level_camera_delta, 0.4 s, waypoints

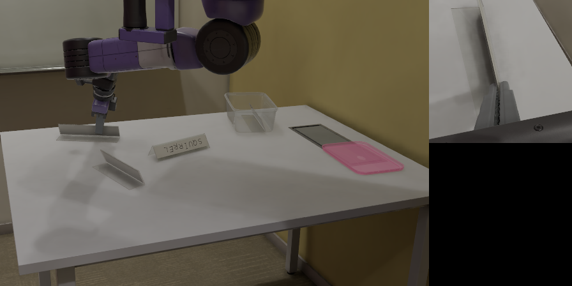R -368 609 1819, -19 90 39, 4 -39 92, 3. Camera 645, 1 34 94, 100 -3 0

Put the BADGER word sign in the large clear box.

R507432503500503500497
